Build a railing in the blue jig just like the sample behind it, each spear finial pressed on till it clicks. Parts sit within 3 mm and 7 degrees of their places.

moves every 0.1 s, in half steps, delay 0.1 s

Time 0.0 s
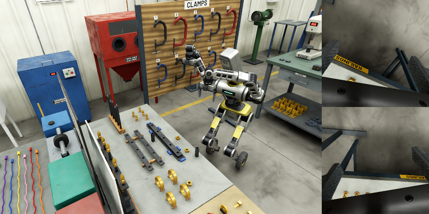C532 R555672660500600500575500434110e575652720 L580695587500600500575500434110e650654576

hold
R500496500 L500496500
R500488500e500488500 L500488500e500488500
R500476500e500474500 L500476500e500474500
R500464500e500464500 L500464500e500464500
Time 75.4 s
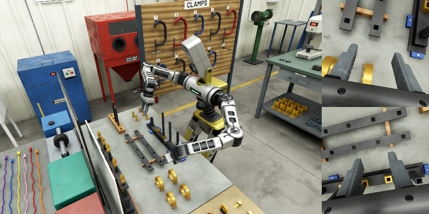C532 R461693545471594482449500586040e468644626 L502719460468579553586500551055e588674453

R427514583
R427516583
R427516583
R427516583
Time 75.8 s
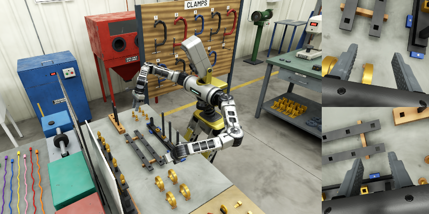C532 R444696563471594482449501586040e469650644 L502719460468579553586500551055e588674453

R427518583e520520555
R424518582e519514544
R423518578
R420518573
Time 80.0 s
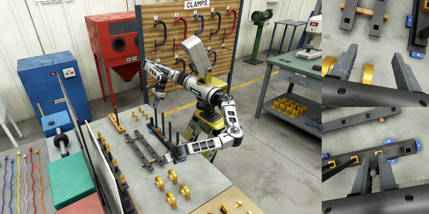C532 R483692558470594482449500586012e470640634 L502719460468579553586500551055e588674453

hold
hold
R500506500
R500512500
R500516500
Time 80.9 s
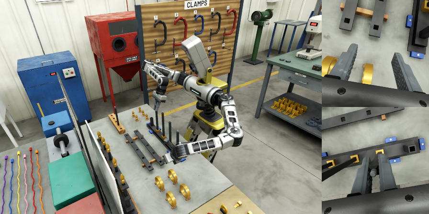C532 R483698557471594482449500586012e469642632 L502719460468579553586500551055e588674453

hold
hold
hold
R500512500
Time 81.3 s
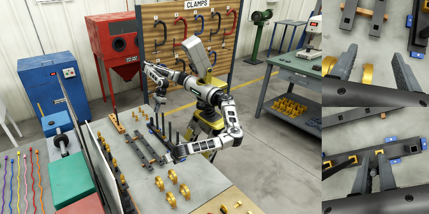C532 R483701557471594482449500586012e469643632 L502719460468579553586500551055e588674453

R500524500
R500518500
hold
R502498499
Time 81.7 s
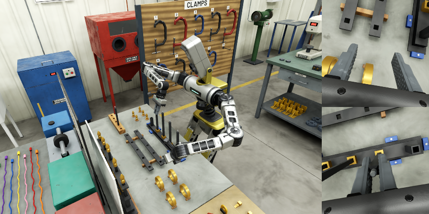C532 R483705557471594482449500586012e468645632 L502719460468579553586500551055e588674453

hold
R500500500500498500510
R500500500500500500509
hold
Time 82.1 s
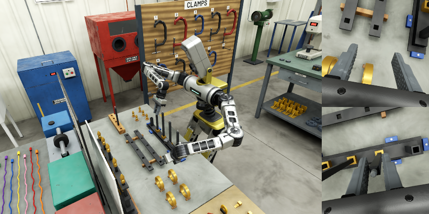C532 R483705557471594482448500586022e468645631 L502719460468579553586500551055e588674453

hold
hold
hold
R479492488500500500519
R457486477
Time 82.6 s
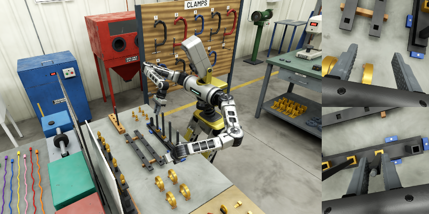C532 R483705557471594482449500586022e468645631 L502719460468579553586500551055e588674453

R438482475e502496499
R424482482e502498508
R412490503
R409502527
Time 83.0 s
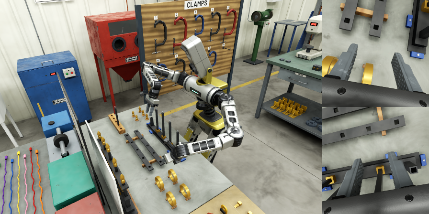C532 R468701552471594483449500586040e468645631 L502719460468579553586500551055e588674453

R411508546
R415514553
R417516554
R416516555
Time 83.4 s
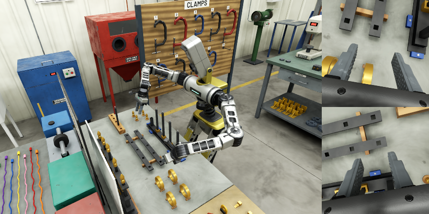C532 R449703562471594482449500586040e469650642 L502719460468579553586500551055e588674453

R416516555e511516537
R417516552e509514527
R416516551e507510519
R416516551
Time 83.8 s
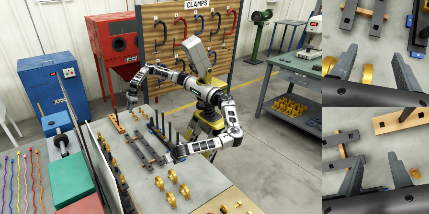C532 R430707574471594482449500586040e471655650 L502719460468579553586500551055e588674453

R417514545
R422514536
R436512514
R453508494
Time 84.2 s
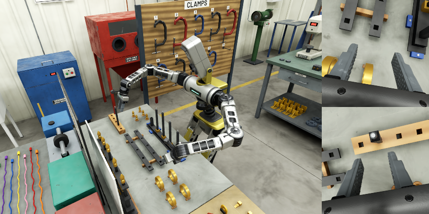C532 R412710582471594482449500586040e471657651 L502719461468579553586500551055e588674453

R464504482
R469504482
R480502487
hold
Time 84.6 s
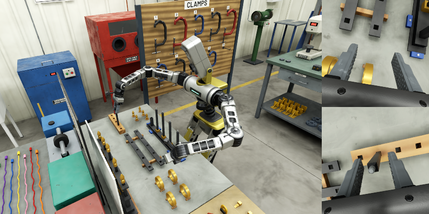C532 R404711579471594482449500586040e468658643 L502719460468579553586500551055e588674453

hold
hold
R500500500500500500460
hold
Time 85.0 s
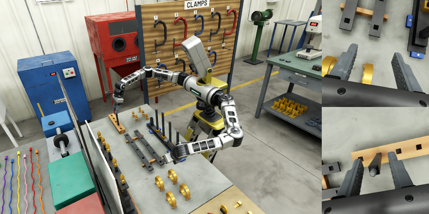C532 R404711579471594482449500586039e468658643 L502719460468579553586500551055e588674453

hold
hold
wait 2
R500474500
R500446500
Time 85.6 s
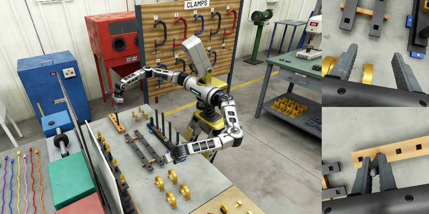C532 R404711579471594483449500586012e468658643 L502719460468579553586500551055e588674453

R504434500
R518438500
R549448500
R580454499
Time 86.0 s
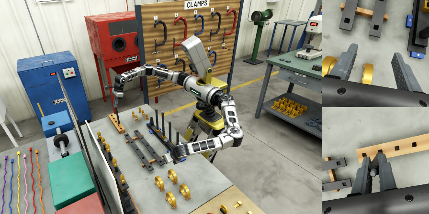C532 R407698579471594483449500586012e469654643 L502719460468579553586500551055e588674453

R598460499e522480545
R606462497
R607466496
R607468496
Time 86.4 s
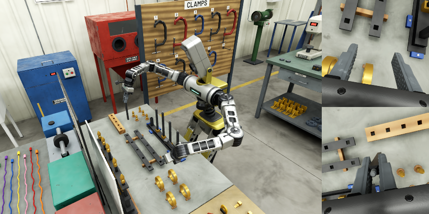C532 R428689579470594482449500586012e473650653 L502719460468579553586500551055e588674453

R608470493
R609472491
R611480490
R609492491e509478500
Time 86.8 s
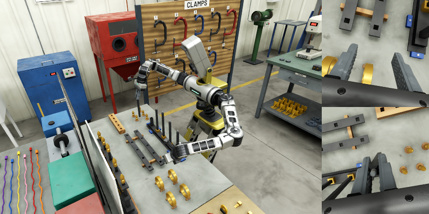C532 R452683578470594482449500586012e476648657 L502719460468579553586500551055e588674453

R598502494
R579506497
R546504498
R515502499
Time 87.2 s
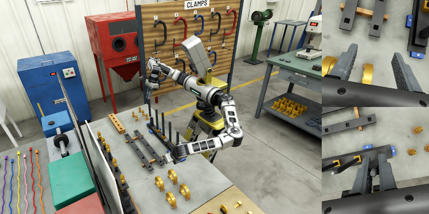C532 R471684577470594482449500586012e477644657 L502719460468579553586500551055e588674453

R502500499
hold
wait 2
R502506499
R504512498
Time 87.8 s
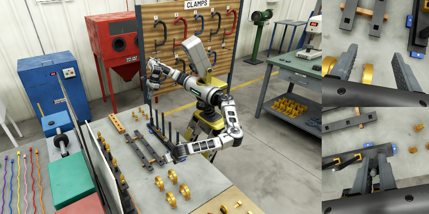C532 R472684577471594482449500586012e477644657 L502719460468579553586500551055e588674453

R502516499
R500516500
R500520500
R500522500
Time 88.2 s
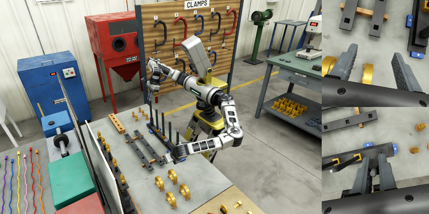C532 R472687577471594482449500586012e477645657 L502719460468579553586500551055e588674453

R500514500
hold
hold
R500528500
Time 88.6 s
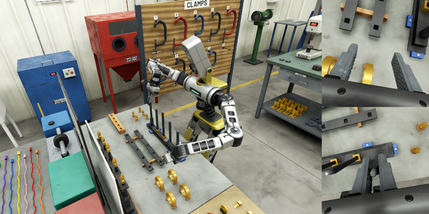C532 R472691577471594482449500586012e476647657 L502719460468579553586500551055e588674453

R500558500
R501562502
R501552502
R502538499e497508499
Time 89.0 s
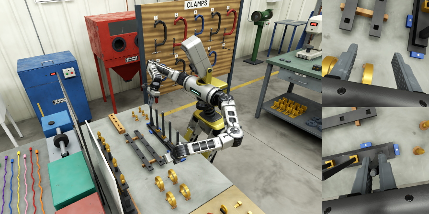C532 R472700577471594482449500586012e475651657 L502719460468579553586500551055e588674453

R500528500e499502498
R500526500
R502528499
R500518500
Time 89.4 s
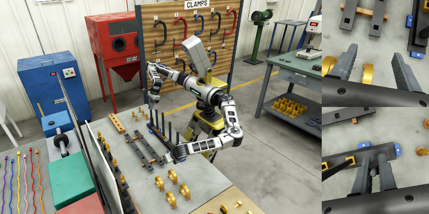C532 R472708577471594483449500586012e475652657 L502719460468579553586500551055e588674453

R500504500
hold
hold
R500500500500500500510
R500500500500500500509
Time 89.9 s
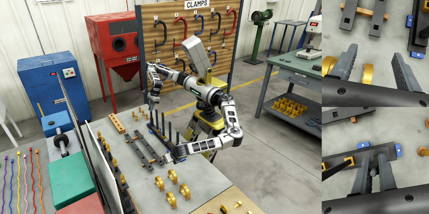C532 R472710577471594483449500586012e474654657 L502719460468579553586500551055e588674453

hold
hold
hold
hold
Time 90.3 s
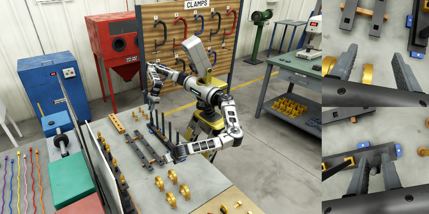C532 R472710577471594483449500586021e474654657 L502719460468579553586500551055e588674453

hold
hold
hold
hold
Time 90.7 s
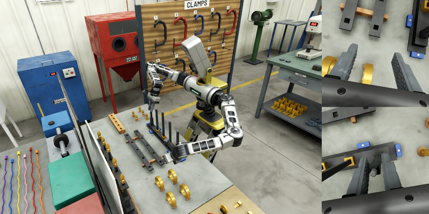C532 R472710577471594483449500586021e474654657 L502719460468579553586500551055e588674453

R479492488500500500534 L491524513
R459486476500498500500 L483550529
R458488474501486497500 L477570540
R465492479500472496500 L477576543
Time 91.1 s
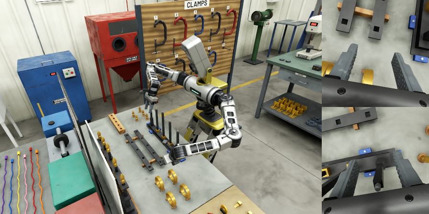C532 R466709573471594482447500585055e474653655 L500726464468579553586500551055e587676453

R468496485499466494500 L479568539
R466502486499466494500 L484554530
R466506486497464495500 L490530516
R466508486497462495500 L497510504
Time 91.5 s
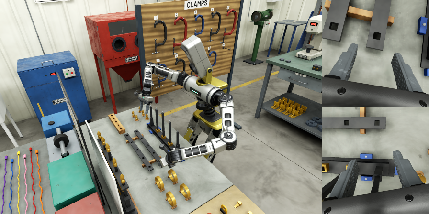C532 R459708569481595476428503569055e473654655 L495740472469579553586500551055e583683455

R467512487496464496500 L500500500
R467516487494464496500e496508497
R469520491495464498500e496510497
R472524494493464499500e496514497
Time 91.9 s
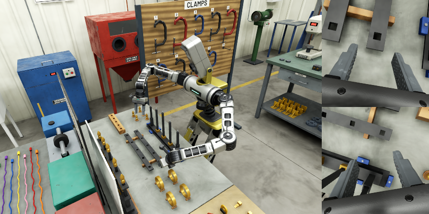C532 R452711567493595469412508546055e472657654 L495740472468579553586500551055e582683455

R475526495493464499500
R476528496491464500500
R479532495491464500500
R480534496488466499500
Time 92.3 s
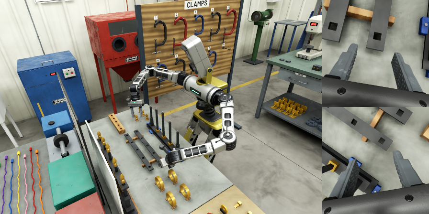C532 R446717565503593463403511520055e471660653 L495740472468579553586500551055e582683455

R483534497487466500500
R485534501487464502500
R487534500487464502500
R488536499486466503500
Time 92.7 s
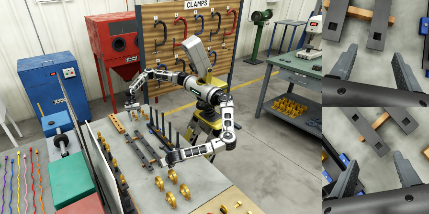C532 R443725565514589457401512492055e470666651 L495740472468579553586500551055e582683455

R492538502484468503500
R493536504484468503500
R495536503482468504500
R496536500482468504500
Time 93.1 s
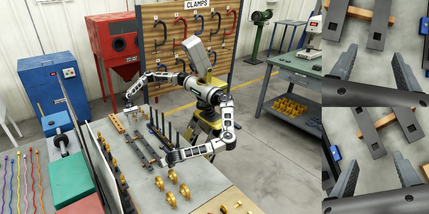C532 R441733565524584451406508467055e469672649 L495740472468579553586500551055e582683455

R496534502485472505500
R496526502487480504500
R498514501492488502500
R500504500
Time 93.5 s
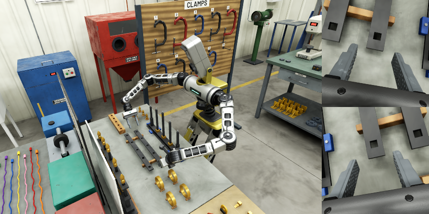C532 R440740565531579447414500450055e469677647 L495740472468579553586500551055e582683455

hold
hold
R507522488 L490522516
R515542472 L484542530
R515544472 L484544530
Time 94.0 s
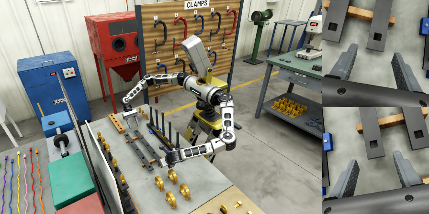C532 R441741564532579447414500449055e469679646 L494742474468579553586500551055e581684456

R512530479 L488532521
R507516488e498500492 L495516512
hold
hold
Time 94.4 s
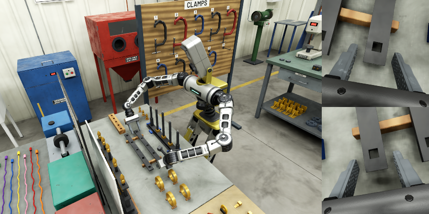C532 R443749560532579447414500449055e468681642 L492749478469579553586500551055e578687457

hold
R500500500500500500460 L500500500500500500460
R500500500500500500460 L500500500500500500460
R500500500500500500463 L500500500500500500460
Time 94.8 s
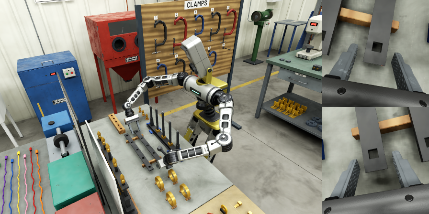C532 R443749559532579447414500449037e468681642 L492749478468579553586500551055e578687457

L500500500500500500469
hold
hold
R501472502 L500472500
R501442502 L501442502
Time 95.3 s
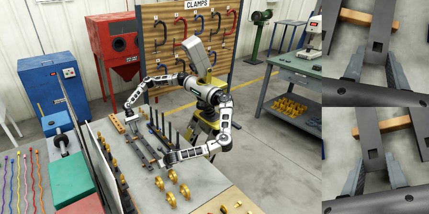C532 R444748560532579447414500449032e468681642 L492749479469579553586500551032e578687457

R504414504 L504414503e515456486
R510406506500500500500 L510404506
R512400510 L512400510
R512400512 L514400511
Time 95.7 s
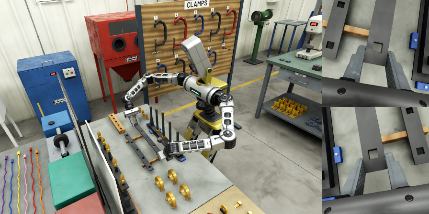C532 R445730561531579447414500449032e469675647 L493730480468579552586500551032e581680455

R515402513 L517402512
R518404514e509462522 L518404514e513482496
R520404517 L521404514e515462495
R522406518 L523406515
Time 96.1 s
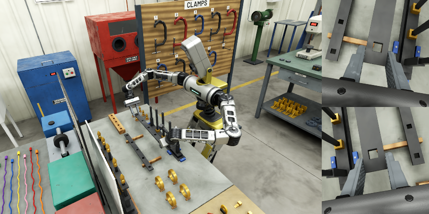C532 R448709564531579447414500449032e471667652 L497709483469579552586500551032e585673453

R525408519 L527406518
R531410523 L533410522
R541416529 L542416526
R550428533 L552428532
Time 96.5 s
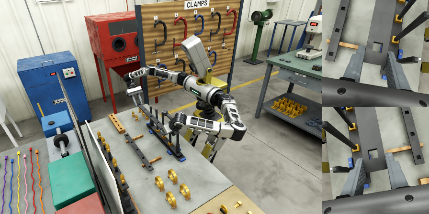C532 R455689568531579448414500449032e473661657 L503690487469579552586500551032e589664453

R556456537 L558458536
R562488539 L562488539
R558512536 L557512534
R548524530 L549524527
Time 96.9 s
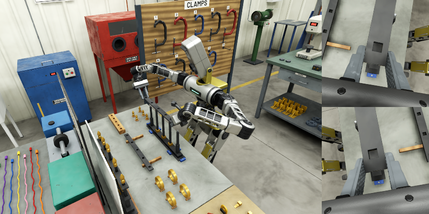C532 R467683577531579447414499449032e479660666 L515683495468579552586501551032e599662452

R528518515 L528518515
L509506505
hold
hold
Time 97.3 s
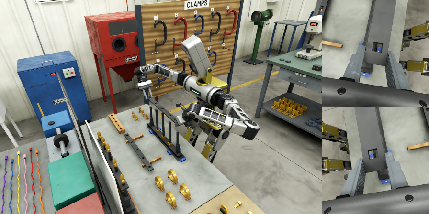C532 R472686579531579447414500449032e484662672 L520686498468579552586500551032e605663453

R501502502 L502504499
R499508503 L502510499
R499520503 L502522499
R498530501 L501530497
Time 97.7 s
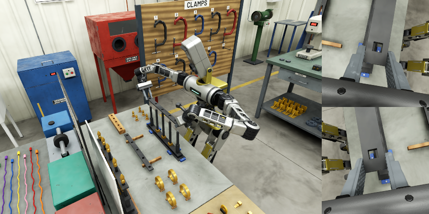C532 R472688579531579448414500449032e484662672 L520688498468579553586500551032e605664453

R498538501 L501538497e510504502
R499544503e508506507 L502544499
R499546503e508502507 L502546499
R499548503 L502548499
